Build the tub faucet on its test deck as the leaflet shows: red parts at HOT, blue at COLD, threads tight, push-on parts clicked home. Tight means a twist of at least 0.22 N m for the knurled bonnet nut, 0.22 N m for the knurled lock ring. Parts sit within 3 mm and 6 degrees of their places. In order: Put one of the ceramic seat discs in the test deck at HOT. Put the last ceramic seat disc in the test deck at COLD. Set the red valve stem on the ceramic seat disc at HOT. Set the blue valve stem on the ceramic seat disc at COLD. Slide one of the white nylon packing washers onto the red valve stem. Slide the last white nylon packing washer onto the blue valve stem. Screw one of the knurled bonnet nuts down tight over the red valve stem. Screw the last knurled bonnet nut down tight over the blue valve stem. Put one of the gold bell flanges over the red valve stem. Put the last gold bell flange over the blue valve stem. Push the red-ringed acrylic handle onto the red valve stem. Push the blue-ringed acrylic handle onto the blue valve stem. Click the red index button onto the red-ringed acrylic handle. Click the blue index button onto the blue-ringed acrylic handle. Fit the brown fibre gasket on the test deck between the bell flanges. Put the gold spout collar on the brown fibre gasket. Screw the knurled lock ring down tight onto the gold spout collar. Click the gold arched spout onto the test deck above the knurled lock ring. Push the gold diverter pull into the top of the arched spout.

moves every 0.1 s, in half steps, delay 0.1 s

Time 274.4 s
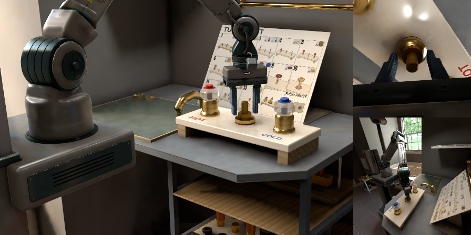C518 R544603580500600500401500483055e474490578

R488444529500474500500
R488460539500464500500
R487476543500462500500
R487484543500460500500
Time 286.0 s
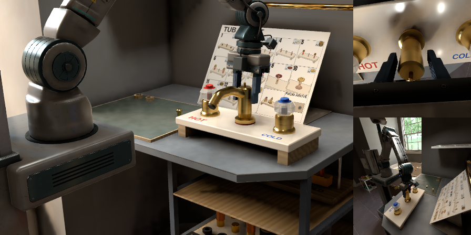C518 R544597579491599493569501428051e482485562

R490416513501498498500
R478414528501498498485
R460440555501496498500
R444476575501494498500
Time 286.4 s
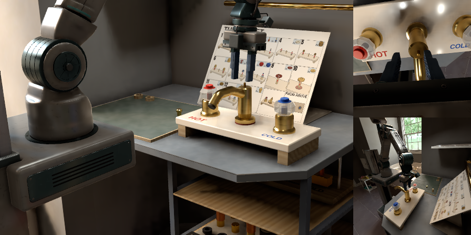C518 R540581585493600494571500429036e474478560

R436508589502494497500
R434520591502494497500
R436528589504494498500
R437534588504494498500
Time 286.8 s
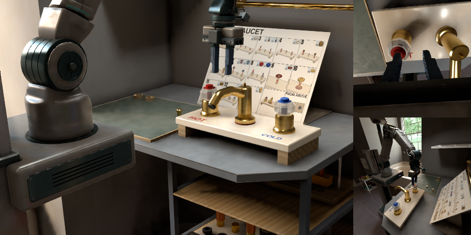C518 R527584603495600495574500432036e467478565

R439542585504494498500
R441548583502494497500
R443554580502494497500
R444560578504494498500
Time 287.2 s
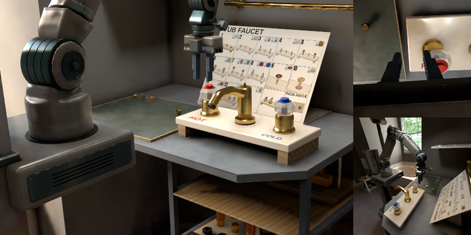C518 R515593621497600496576500436036e465482574

R445564574504496498500e485534555
R446566572504496498500e483538558
R449566569504496498500
R455564564504494498500
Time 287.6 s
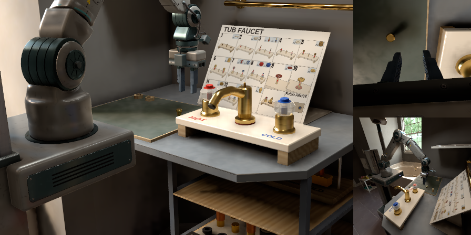C518 R504607636499600499578500438036e462490586

R467554545
R479542527501498498500
R491522511
hold
